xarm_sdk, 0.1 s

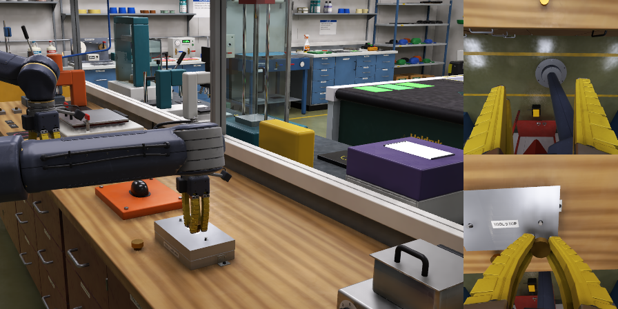R 615 -427 104, 1 0 -100, -70 -72 0, 22. L 438 -89 278, 0 0 -100, -48 -88 0, 110. Camera -611 -1056 682, 89 38 -26, 39 -92 1
right.set_servo_cartesian([615.0, -426.7, 104.3, -179.8, -0.3, -44.3])
right.set_gripper_position(170)
left.set_servo_cartesian([438.1, -88.7, 277.9, 179.9, 0.0, -28.8])
left.set_gripper_position(849)

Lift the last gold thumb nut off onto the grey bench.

right.set_servo_cartesian([573.2, -397.4, 105.4, -179.9, 0.1, -44.3])
right.set_gripper_position(25)
left.set_servo_cartesian([438.0, -88.6, 277.9, 179.9, 0.0, -28.8])
left.set_gripper_position(850)
